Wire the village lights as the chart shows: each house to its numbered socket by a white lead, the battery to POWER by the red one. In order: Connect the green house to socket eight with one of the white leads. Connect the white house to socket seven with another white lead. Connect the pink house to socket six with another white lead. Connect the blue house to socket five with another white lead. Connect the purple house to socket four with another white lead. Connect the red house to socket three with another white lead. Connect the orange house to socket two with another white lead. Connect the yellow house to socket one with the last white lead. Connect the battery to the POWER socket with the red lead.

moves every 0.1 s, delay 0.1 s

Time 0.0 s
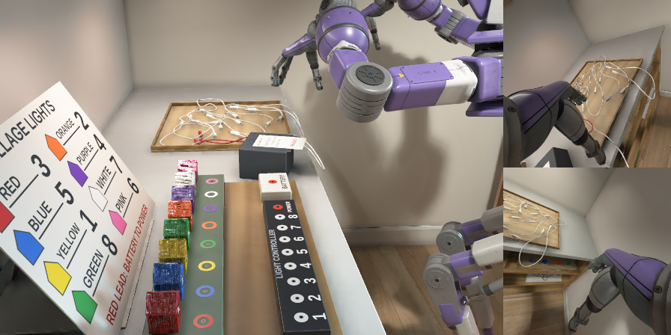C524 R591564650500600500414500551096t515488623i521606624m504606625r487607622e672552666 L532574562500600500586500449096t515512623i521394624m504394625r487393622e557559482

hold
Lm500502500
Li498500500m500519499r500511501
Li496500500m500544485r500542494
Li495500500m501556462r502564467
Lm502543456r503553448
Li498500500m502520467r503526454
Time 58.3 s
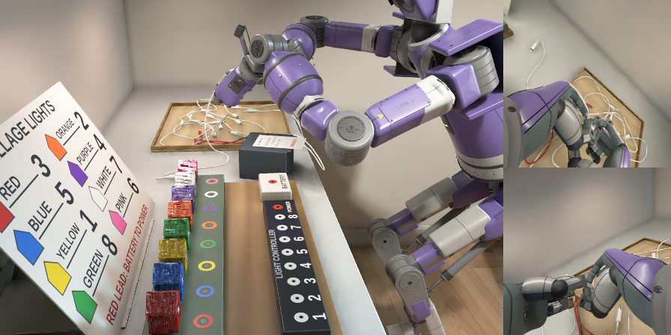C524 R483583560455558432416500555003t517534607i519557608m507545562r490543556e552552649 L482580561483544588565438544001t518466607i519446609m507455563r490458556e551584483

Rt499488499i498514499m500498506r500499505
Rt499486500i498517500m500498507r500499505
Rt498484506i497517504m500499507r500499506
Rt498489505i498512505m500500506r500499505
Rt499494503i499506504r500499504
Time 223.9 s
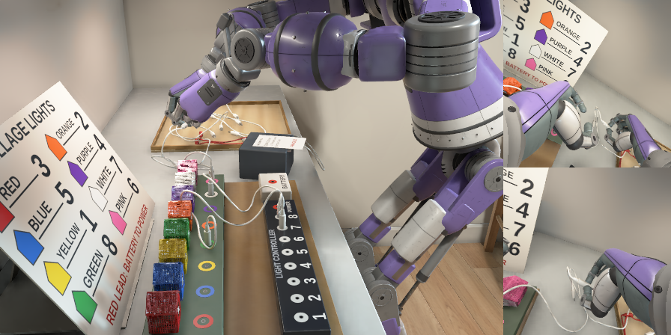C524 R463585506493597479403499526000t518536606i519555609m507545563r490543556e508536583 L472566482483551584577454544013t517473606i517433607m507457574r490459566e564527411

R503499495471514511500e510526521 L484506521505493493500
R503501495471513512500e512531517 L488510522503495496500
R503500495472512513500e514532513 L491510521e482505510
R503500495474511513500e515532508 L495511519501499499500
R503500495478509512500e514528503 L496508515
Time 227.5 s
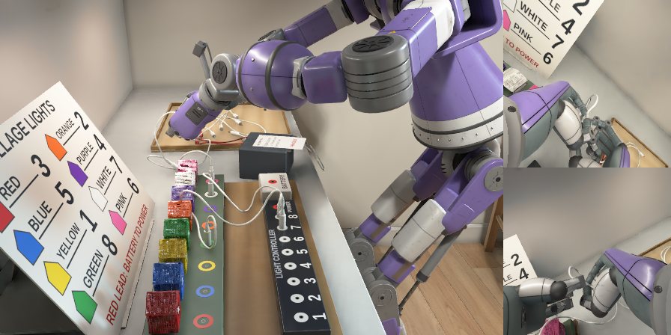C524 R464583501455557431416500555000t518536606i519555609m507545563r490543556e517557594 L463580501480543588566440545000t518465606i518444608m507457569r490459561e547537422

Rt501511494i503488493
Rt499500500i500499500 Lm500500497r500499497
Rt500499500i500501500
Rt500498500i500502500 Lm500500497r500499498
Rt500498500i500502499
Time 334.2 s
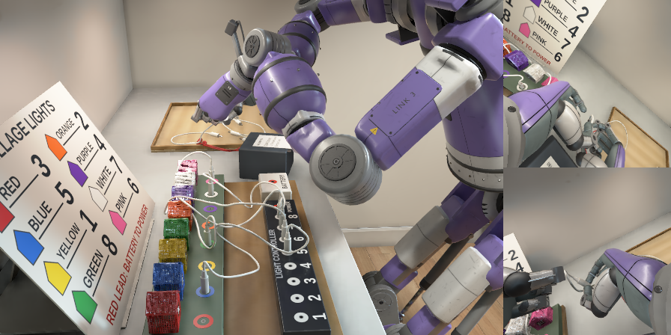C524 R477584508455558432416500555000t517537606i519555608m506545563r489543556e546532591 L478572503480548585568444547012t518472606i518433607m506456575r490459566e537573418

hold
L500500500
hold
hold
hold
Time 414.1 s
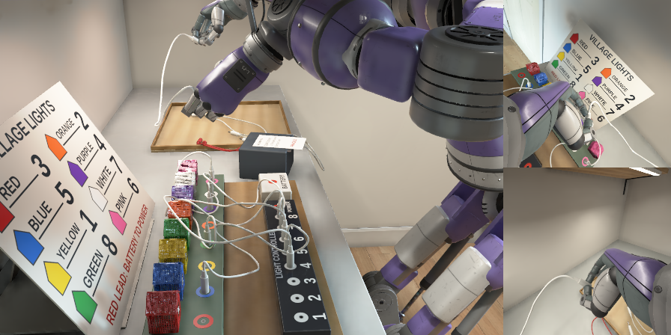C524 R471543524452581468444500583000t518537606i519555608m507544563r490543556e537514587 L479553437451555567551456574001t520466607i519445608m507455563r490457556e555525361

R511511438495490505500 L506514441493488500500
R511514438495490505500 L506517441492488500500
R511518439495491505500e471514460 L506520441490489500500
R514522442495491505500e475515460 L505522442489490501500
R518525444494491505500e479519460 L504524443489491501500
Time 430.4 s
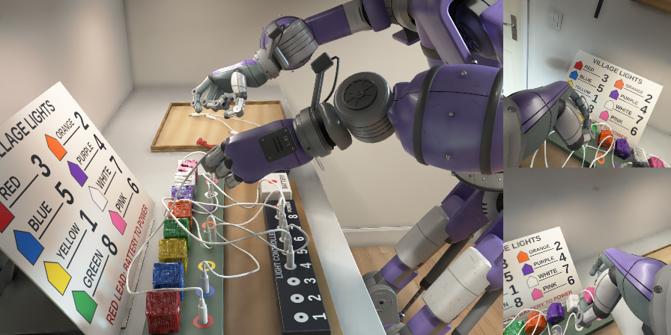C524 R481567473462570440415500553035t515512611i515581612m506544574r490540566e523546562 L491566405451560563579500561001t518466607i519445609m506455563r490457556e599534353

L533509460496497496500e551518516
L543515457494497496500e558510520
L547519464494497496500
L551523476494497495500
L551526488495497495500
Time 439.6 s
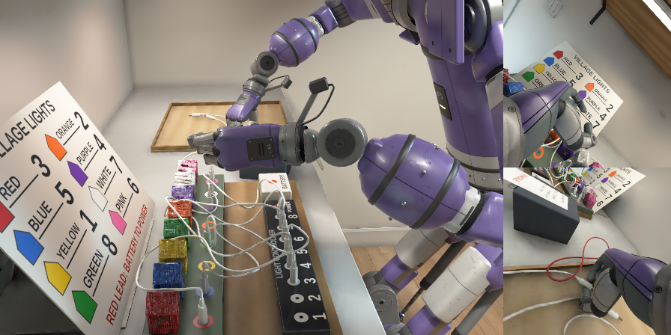C524 R495614556500600500434500425006t518532606i518562608m506544574r490540566e567529601 L483563432440517578579500561013t517473606i517433608m506456574r490460566e597582385

Rt500502500
Rt500502500i501495500
Rt500503500i500495500
Rt500504498i500495498m500500499
Rt501513493i502488493m500500497r500500497
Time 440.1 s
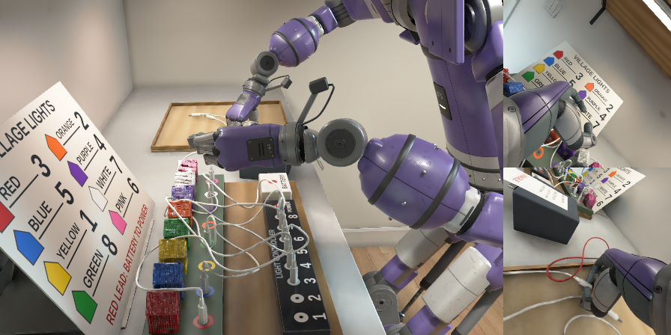C524 R495614556500600500434500425001t518534607i519556608m506544574r490540566e567529601 L483563432440517578579500561013t517473606i517433608m506456574r490460566e597582385

Rt503521487i505481487
Rt503521487i504481486m500500497r500500497
Rm500500497r500500497
Rm500500497
Rm500500497r500500497
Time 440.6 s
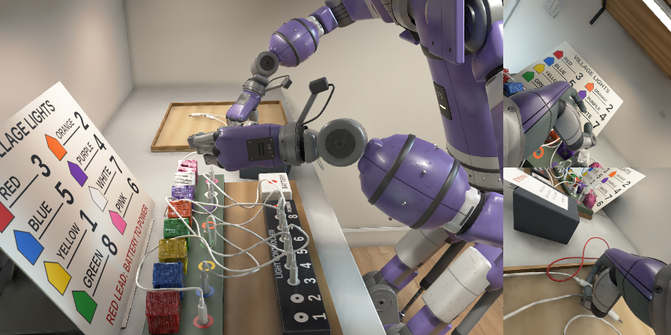C524 R495614556500600500434500425000t517536605i519555607m507544570r490540562e567529601 L483563432440517578579500561013t517473606i517433608m506456574r490460566e597582385

Rm500500497r500501497
R500496503
R500490508m500500497r500501497
R500489520
R500492532
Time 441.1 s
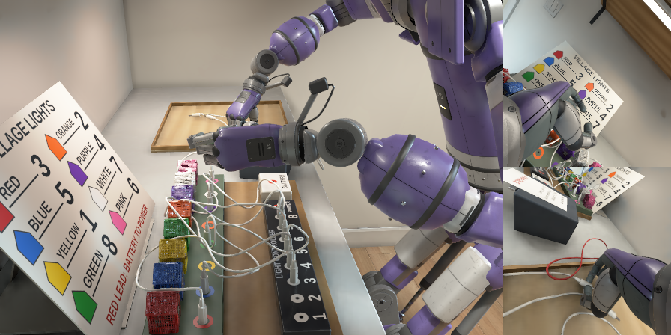C524 R495612558500600500434500425000t517537605i519555608m507544566r490541558e568528602 L483563432440517578579500561013t517473606i517433608m506456574r490460566e597582385

R499490541m500501498r500501499
R497483543
R493470534
R489460517
R491466506
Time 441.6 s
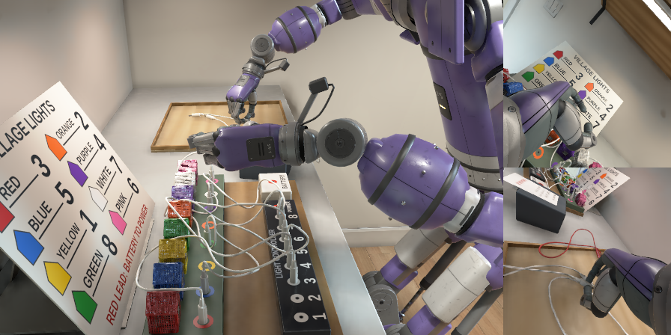C524 R494602577500600499434500425000t517537605i519555608m507545563r490542556e574522603 L483563432440517578579500561013t517473606i517433608m506456574r490460566e597582385

R496484500
hold
hold
R496496488497509498500 L499499511503502496500
R493492476493519496500 L497498524507504491500
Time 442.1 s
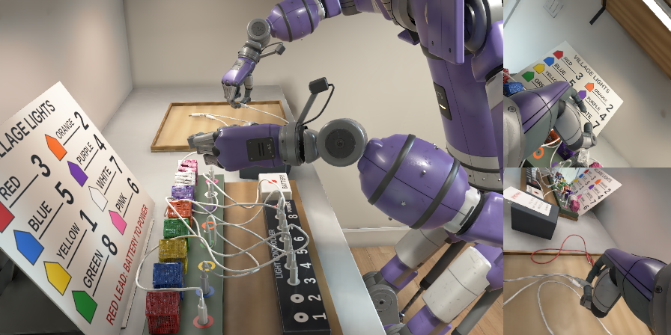C524 R492595577500600500434500425000t517537605i519555608m507545563r490542556e574522603 L483563432440517578579500561013t517473606i517433608m506456574r490460566e597582385

R491489467490526494500 L496496536509507487500
R491488464489528493500 L496495541509509485500
R491486461486529493500 L497494544507509484500
R491486460483529494500 L499493545503509485500e455500511
R492487462481527495500 L501491545499509486500
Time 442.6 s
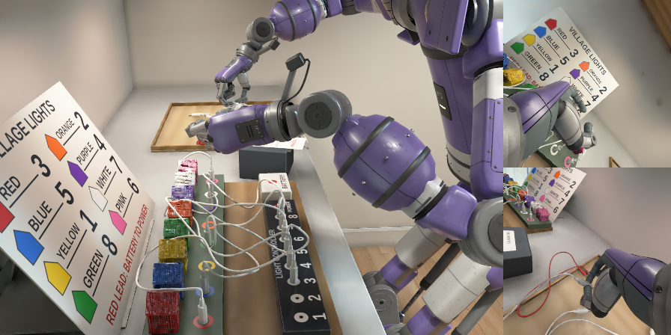C524 R488589560507598481409498459000t517537605i519555608m507545563r490542556e573522603 L482561450454518587583474550013t517473606i518433608m506456574r490460566e582585390

R492487461479527496500 L502490545495509487500
R493488463478525497500 L502490544492507489500
R493489464477524499500 L502491544489506491500
R494490467478521501500 L502491542486503493500
R495492469478518503500 L502491539484501495500
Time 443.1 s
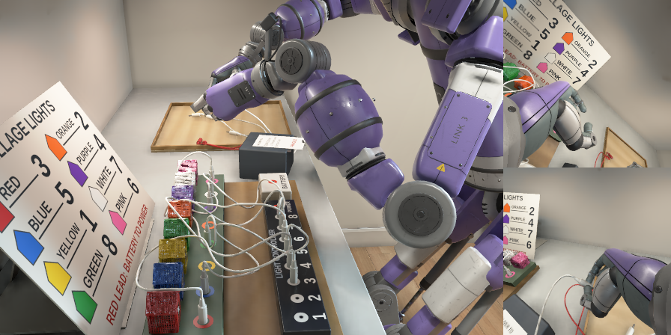C524 R483582538494582444400498508000t517537605i519555608m507545563r490542556e571524603 L484557475472536589582461542013t517473606i518433608m506456574r490460566e552581404

R495492469478517504500 L501492538484499496500e455479536
R496492470478515505500e497522496 L501493538483498498500e458473533
R495492470478515507500 L501494537482496501500e459467531
R495493468475516509500 L499499539483495502500e462464529
R494491465473516512500e503563482 L495507540486495502500e468465527
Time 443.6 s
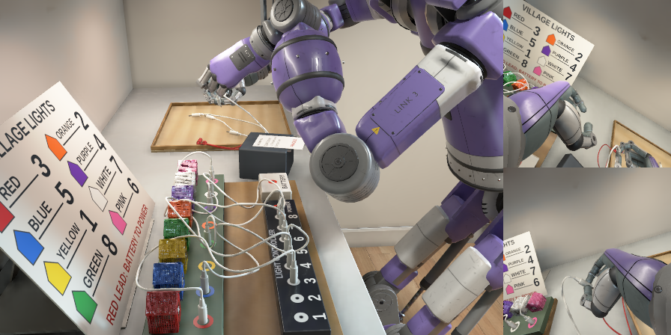C524 R480578523472559424406498533000t517537605i519555608m507545563r490542556e570532601 L484554492471560575579471554013t517473606i518433608m506456574r490460566e535570418

R495491468475515512500e511574472 L492514533491497502500e481475518
R496494472478513511500e518579462 L491517524e492489512
R497496484486509507500e515554470 L494513513e499499505
Re507524485
hold
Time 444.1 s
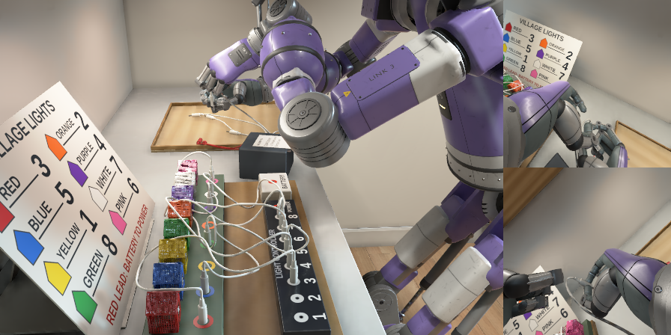C524 R477573508447520418416500554000t517537605i519555608m507545563r490542556e574564588 L481561507465569564576481562013t517473606i518433608m506456574r490460566e526560427

hold
R500500499
hold
hold
hold
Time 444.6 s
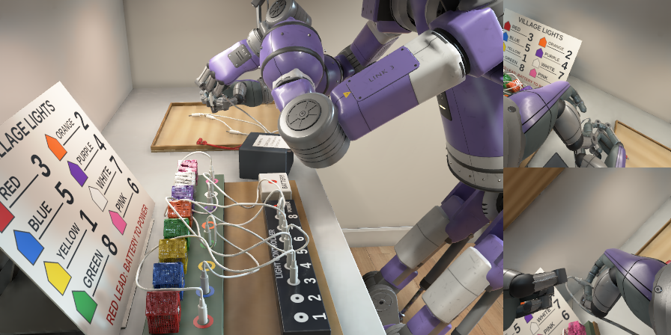C524 R477572508446519418416500555000t517537605i519555608m507545563r490542556e575566587 L481561507466569564577481561013t517473606i518433608m506456574r490460566e526560427

L496513504503500501500
L492525508504500503500
L492526508503499503500
L494517506
L497508503501500500500
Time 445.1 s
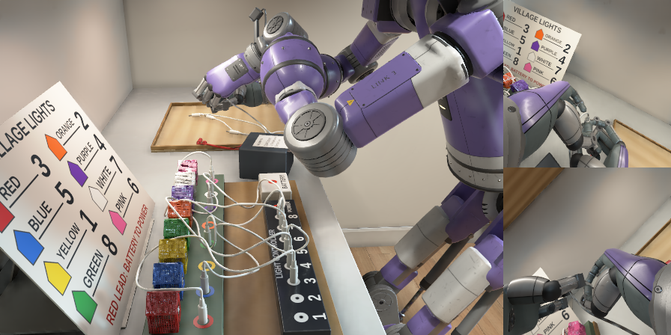C524 R477572508446519418416500555000t517537605i519555608m507545563r490542556e575566587 L478568509464565567577481561013t517473606i518433608m506456574r490460566e528565427

hold
hold
hold
Lt500498500i500503500
Lt500495500i500505500
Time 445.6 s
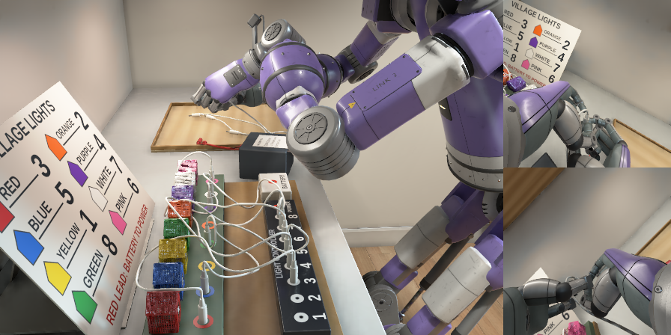C524 R477572508446519418416499555000t517537605i519555608m507545563r490542556e575566587 L477570510464565567577480561013t517473606i517433608m506456574r490460566e529565427

hold
Li500505500
Li500505500
Lt500499500i500505500
Lt501498500i501505500
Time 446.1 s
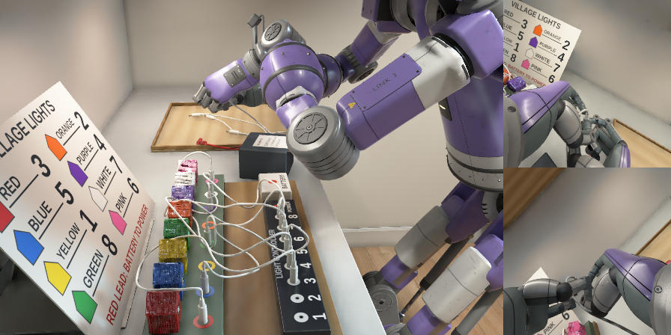C524 R477572508446519418416500555000t517537605i519555608m507545563r490542556e575566587 L477570510464565567577480561004t517468606i518440608m506456574r490460566e529565427

Lt501497500i501505500
Lt500501500i501505500
Lt500498498i500503498
Lt501489494i502510493m500500497r500500498
Lt502481489i503516488r500500497
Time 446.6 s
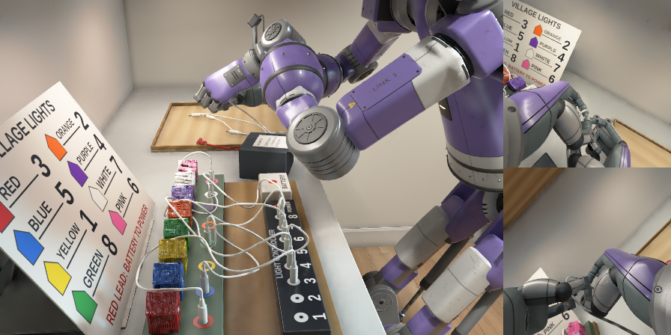C524 R477572508446519418416500555000t517537605i519555608m507545563r490542556e575566587 L477570510464565567577480561001t517467606i519444608m506456574r490460566e529565427

Lt503480488i504518486m500500497
Lt502479488i503520486m500500497r500500497
Lm500500497r500500497
Lt503479487m500500497
Li504520485m500500497r500500497
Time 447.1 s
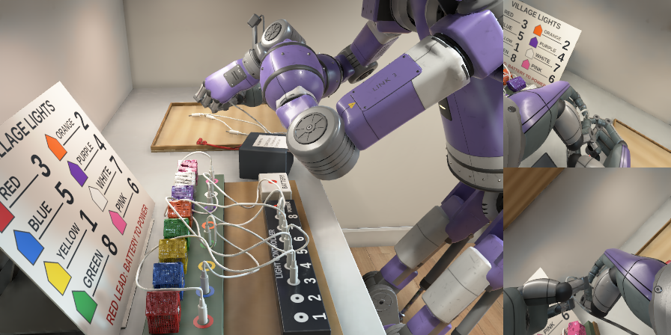C524 R477572508446519418416500555000t517537605i519555608m507545563r490542556e575566587 L477570510464565567577480561000t517465606i519444609m506456570r490460561e529565427

Rr500501500
Rt502511496i502490494m500500502r500500502 Lm500500497r500499497
Rt499493505i498509502m500500506r500499505e502503497 Lt503478486i504521484m500500497
Rt497481506i497524504m500499510r500496508
Rt497476505i496526504m500498508r500498507 L500500501m500499498r500499499
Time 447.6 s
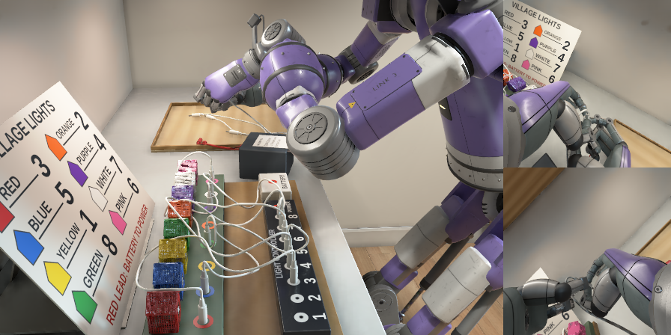C524 R477572508446519418416500555002t517535607i519558609m507545567r490542559e575566587 L477570510463565567577480561000t517465606i519444609m506456565r490459557e529565427

Rt498482502i497520502m500500505r500499505
Rt500490500i498507500m500500502
Rt500497500i499501500 Lm500500499r500499499
Rr500500501
hold
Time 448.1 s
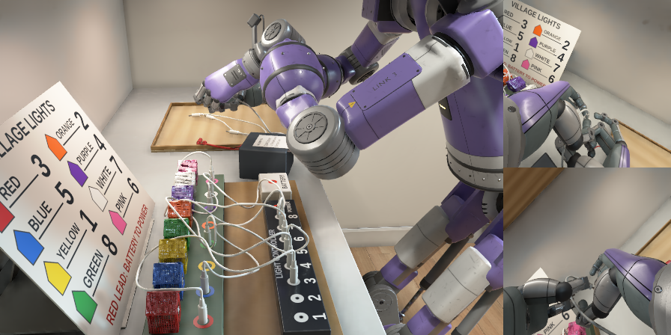C524 R477572508446519418416500555035t515512611i515582612m507544574r490540566e575566587 L477570510464565567577480561000t517465606i519444609m506455563r490457556e529565427

Re503504497
hold
R502499503e507505497
R510498516e522499503 L499499498
R517498530502499502500e535490511 L498498497
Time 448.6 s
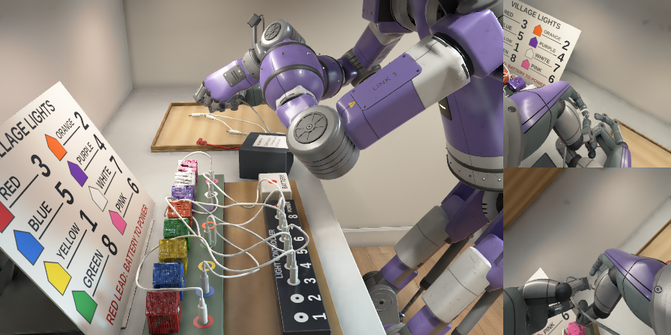C524 R478572510446519418416500555035t515512611i515581612m507544574r490540566e580568586 L477570510464565567577480561000t517465606i519444609m506455563r490457556e529565427

R516500537509493508500e535482515 L498496496
R509504533516487514500e526485511 L498496495
R502507530520484517500 L496495494
R500509527522483516500 L496496494
R500509526523483515500 L497496494
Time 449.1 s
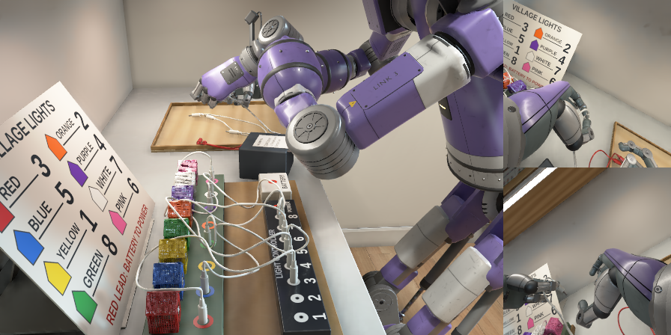C524 R483575527459532415411468531035t515512611i515581612m507544574r490540566e592562591 L475568507464565567577480561000t517465606i519444609m506455563r490457556e529564425

R501507525523483515500 L498495494499500501500
R500507525524483514500 L502497495497500502500e496495496
R500507525525483513500 L506500498495500502500e497495498
R500507525526483511500 L509502501495501502500
R501507526527483510500 L510503503495501502500
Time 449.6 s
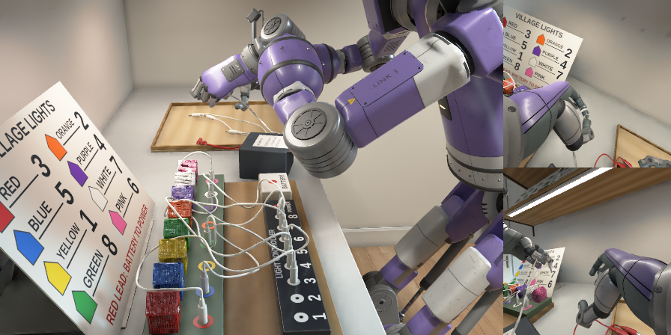C524 R484579539471556423418444490035t515512611i515581612m507544574r490540566e589560592 L477567505462567564577485562000t517465606i519444609m506455563r490457556e528563423

R501508526527483508500 L511505504495501501500
R500508525527484506500 L510504504495500501500
R500508526528484504500e481475510 L510504504495500502500
R500509527528483503500 L509504504495500502500
R501510527528483500500 L509504503496501501500
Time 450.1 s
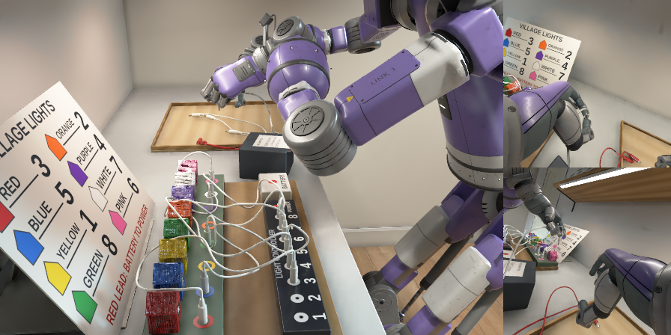C524 R485584554482585451435452441035t515512611i515581612m507544574r490540566e580548598 L482569507460571558578493562000t517465606i519444609m506455563r490457556e528563426

R501511528529484498500 L508504503496501501500
R500511530528484495500 L507503502496500501500
R499513530526485493500 L506502502497500501500
R498523524520489493500 L505502502497500501500
R497531514512493495500 L505502502498501501500
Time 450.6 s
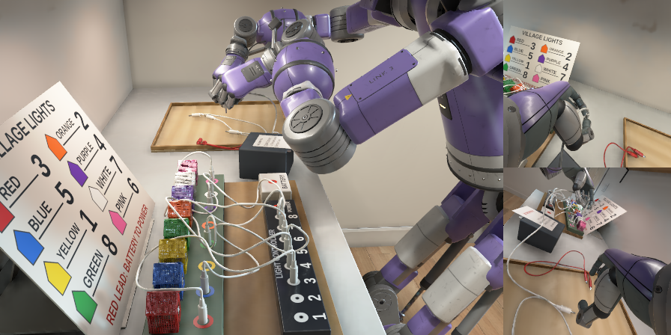C524 R485591570497600493455492411035t515512611i515581612m507544574r490540566e569541599 L485571508459574554579498562000t517465606i519444609m506455563r490457556e528563428

R498524506 L503502502
R499509501502499500500
L500500500
hold
hold
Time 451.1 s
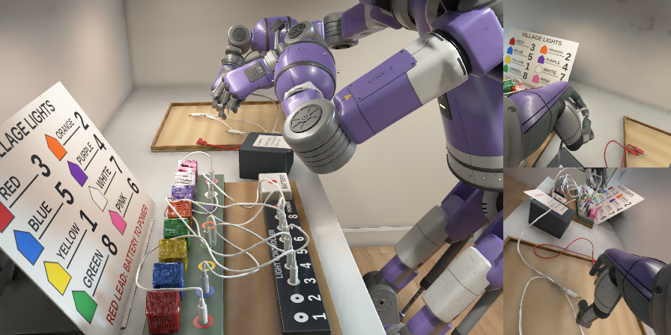C524 R485599573500600500459500409035t515512611i515581612m507544574r490540566e564545596 L486571509459574553579500561000t516465606i519444609m506455563r490457556e528563429

L500500500
hold
hold
R500504500t501505495i501495495
R500509500500499499500t502511495i502489496
R500514500500498499500t502511496i502489497
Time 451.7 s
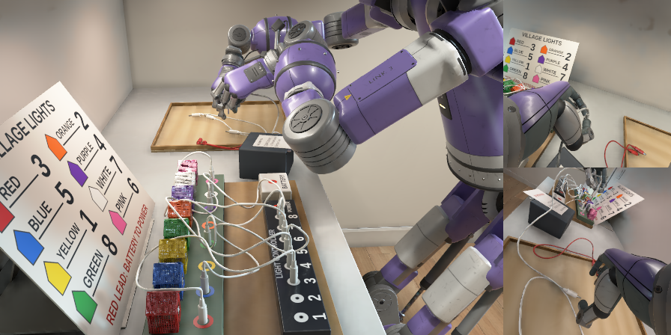C524 R485600573500600500459500409033t515513611i515580611m507544574r490540566e564545596 L486571509459574553579500561000t516465606i519444609m506455563r490457556e528563429

R500514500500498500500t501510498i501490499
R501515500500498500500t501508500
R501514500500498500500t501506500i501495500
R500514500500498500500t501504500i501496500
R500513500500498500500t500498498i501494498r500500499
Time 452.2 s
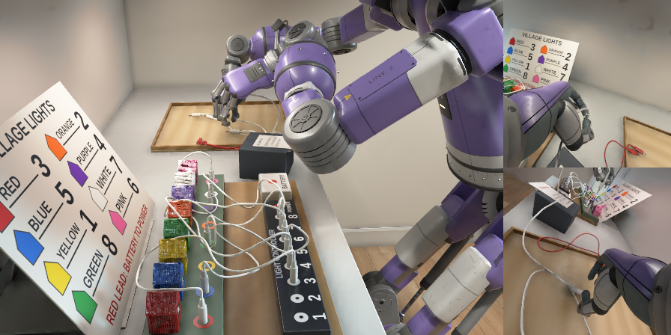C524 R485608573500600500462500407011t517529607i518566608m507544574r490540566e562549593 L487571509459574553579500561000t516465606i519444609m506455563r490457556e528563429

R500512500t500496500i500499500r500501500
R500511500t500501500i499500500r500501500
R500509500t501507498i501494498m500500499r500500499
R500507500t500501500i500501500m500500501r500499500
R500505500t500502500i500499500
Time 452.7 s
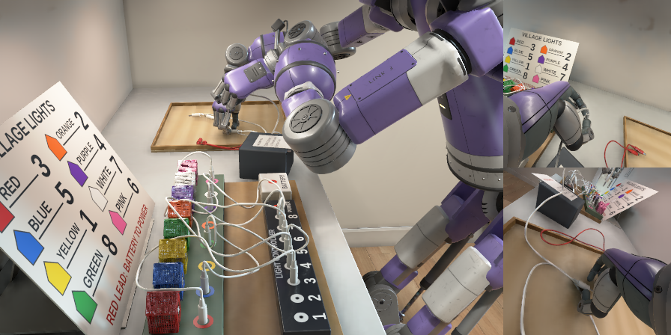C524 R485613573501600499464500407008t518530606i518562607m507544574r490541566e562551592 L486571509459574553579500561000t516465606i519444609m506455563r490457556e528563429

Rt499499502i499504502r500500501
hold
hold
R500501500t500498501
hold
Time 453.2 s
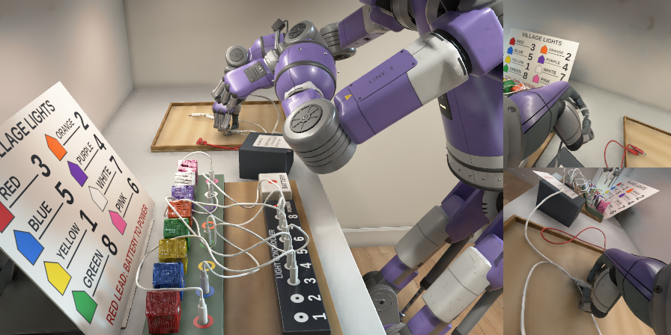C524 R485614573501600500464500407007t518531606i518563608m507544575r490540566e561552592 L487571509459574553579500561000t516465606i519444609m506455563r490457556e528563429

hold
Rt499498501
hold
hold
hold
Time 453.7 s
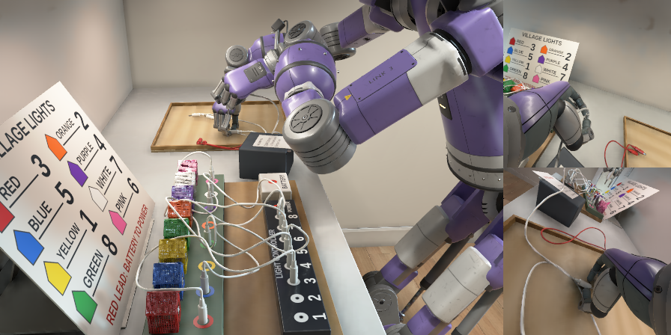C524 R485614573501600500464500407007t518531606i518563608m507544575r490540566e561552592 L487571508459574553579500561000t516465606i519444609m506455563r490457556e528563429

Rt500498502
Rt500503501i501495500
Rt500504501
Rt500504500i501495500
Ri500495500
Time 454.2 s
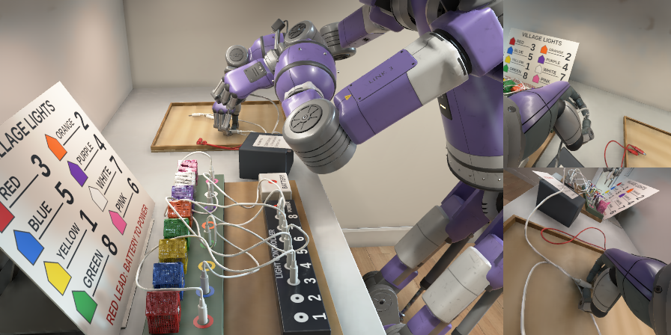C524 R485614573501600500464500407004t518532607i519559608m507544575r490540566e562552592 L487571509459574553579500561000t516465606i519444609m506455563r490457556e528563429

Rt500503500i500495500
Ri500497500
Rt500505497i501494496m500500499r500500499
Rt501514492i503486491m500500497r500500497
Rt503521487i505480486
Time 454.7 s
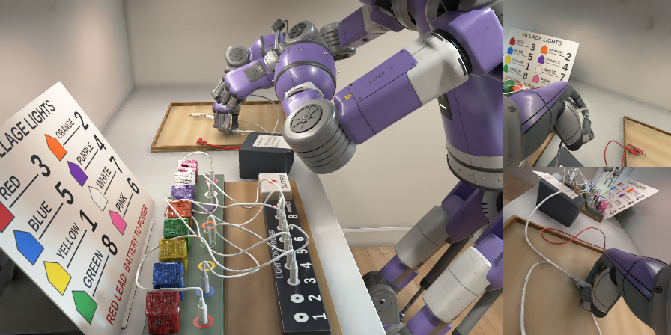C524 R485614573501600500464500407000t518534606i519556608m507543574r490540566e561552592 L487571509459574553579500561000t516465606i519444609m506455563r490457556e528563429

Rm500500497r500500497
Rm500500497r500500497
Rt503520488i505481486m500500497
Ri505480486m500500497r500500497
Rm500500497r500500497
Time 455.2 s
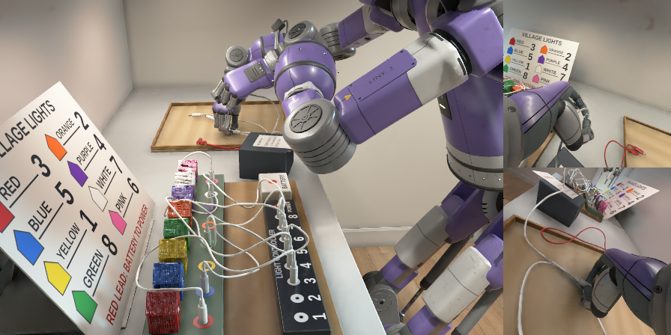C524 R485614573501600500464500407000t518536605i519555608m507544569r490540561e561552592 L487571509459574553579500561000t516465606i519444609m506455563r490457556e528563429

hold
Ri505480485m500500497r500501497
hold
Rt503521487m500500497
Rm500501498r500501499
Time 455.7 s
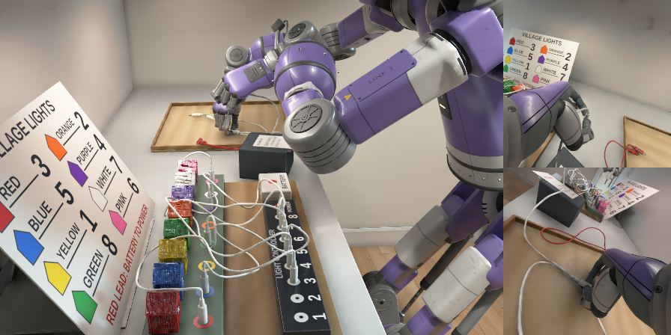C524 R485614573501600500464500407000t518536605i519555608m507544565r490541557e561552592 L487571509459574553579500561000t516465606i519444609m506455563r490457556e528563429

R500500500
R500490500 L500499493500498500500
R500476500m500501499r500501499 L499497485500497500500e498498489
R498457498499500502500 L498495476501496499500
R497443495496501503500 L498494469501495499500
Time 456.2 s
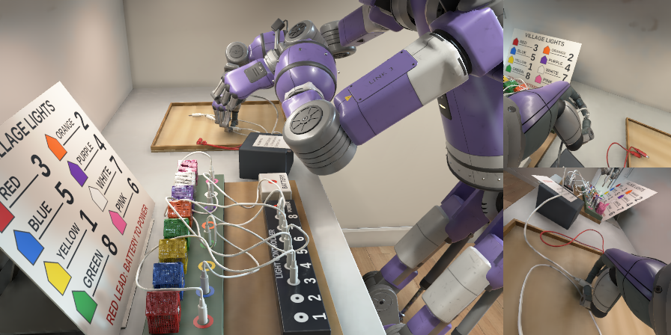C524 R485607573500600500464500407000t518536605i519555608m507545563r490543556e563548594 L486570505458574552578500563000t516465606i519444609m506455563r490457556e528563425

R494438490491502506500 L498494466501494499500
R490440484487503508500 L498495465501494499500e503499475
R488442481484504510500 L498495465500494499500e503497474
R487443480483505511500e505497502 L497494465500495500500e505498475
R488447475482505510500 L498495466501495500500e507499475
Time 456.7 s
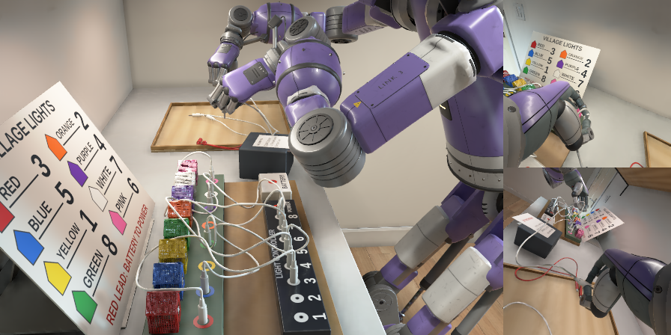C524 R481579566488598484461480410000t518536605i519555608m507545563r490543556e565541598 L485568488454574549571497570000t516465606i519444609m506455563r490457556e529563415

R488450467481506510500 L498495465501494499500e507498474
R490458457480507508500 L497495464500494500500
R492468450480507506500 L497495465500494500500
R492474444480507505500 L498495465500494500500
R493476443481508505500 L498495465500495500500e510495475
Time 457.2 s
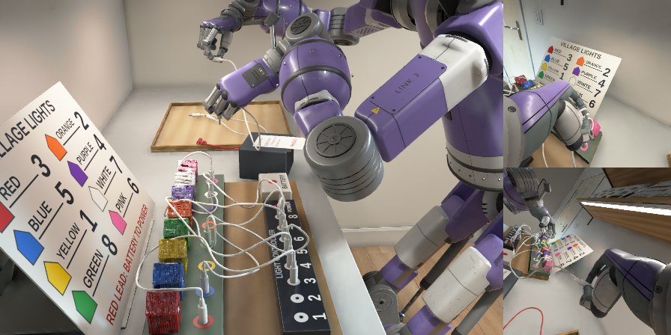C524 R475555546471585456457447427000t518536605i519555608m507545563r490543556e567543598 L484565470450574546564496577000t516465606i519444609m506455563r490457556e534562401

R493480442478510503500 L497497465499495500500e511493473
R493485442476512500500 L497498465499495501500e513494474
R494491456479510499500 L498500473499496501500e512496480
R497496473486506499500 L499502483500497500500
R498499484491504498500 L500502491500498500500
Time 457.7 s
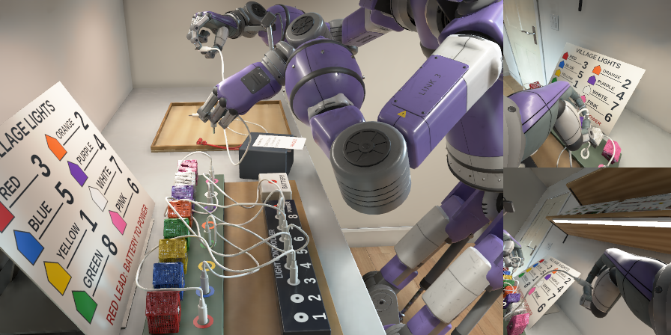C524 R471545518459564435449425458000t518536605i519555608m507545563r490543556e564551594 L482563453446573541557497582000t516465606i519444609m506455563r490457556e540560389

R498500487493504498500 L499502492
R498500487493504498500 L499501491499499500500
R499501487493504498500 L499502491
R499499484493503498500 L500502492500499500500
R499499484493503498500e487468508 L500502492
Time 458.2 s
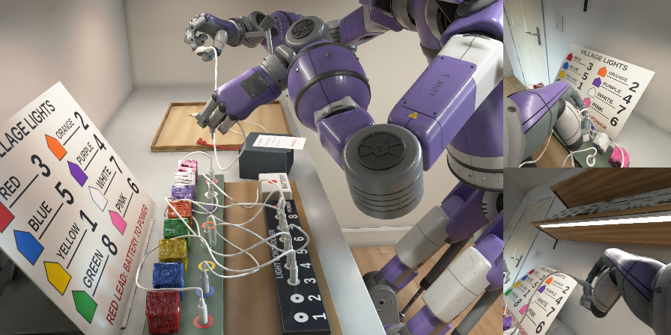C524 R470544510456556429444422473000t518536605i519555608m507545563r490543556e563550594 L482564448445574539556498583000t516465606i519444609m506455563r490457556e542559385

R500500485492503497500e485459509 L500503491500498501500
R499503488492505495500e486466505 L499505490
R499506486492505493500e485481499 L499507489
R499507484492505493500e486495495 L499507489499499500500
R500507482492505493500e486503492 L499507489499498500500
